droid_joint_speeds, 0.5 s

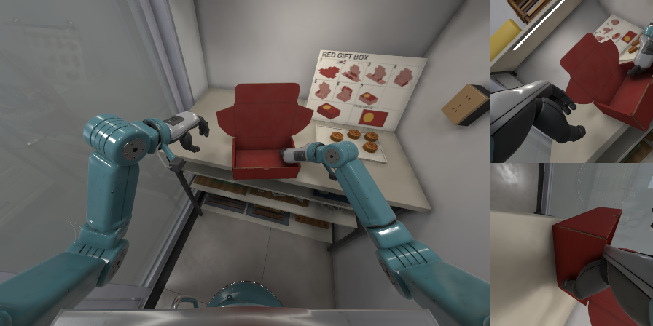R joints 32 22 -19 98 43 -59 -93, 612 -185 831, 81 -13 -58, 0 98 -22, 4, tips 16 39 123, 20 58 124, 5 56 124. L joints 36 17 -17 132 22 -89 13, 517 129 981, 35 -14 -93, -86 35 -38, 36, tips 15 -22 124, 21 -72 125, 4 -73 125. Torso joints 255. Base. Head 0 50. Camera 162 -1 1305, 64 0 -77, 0 -100 0

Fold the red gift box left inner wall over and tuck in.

[-0.02, 0.01, 0.01, 0.04, 0.00, 0.00, 0.01, 1.00, 0.000, 0.000, 0.000, 0.000, 0.000, 0.000, 0.000, 0.000, 0.000, 0.00, 0.00, -0.01, 0.04, -0.01, -0.03, 0.01, 0.63, 0.000, 0.000, 0.000, 0.000, 0.000, 0.000, 0.000, 0.000, 0.000, 0.000, 0.195, 0.047, 0.166, 0.00, 0.00]
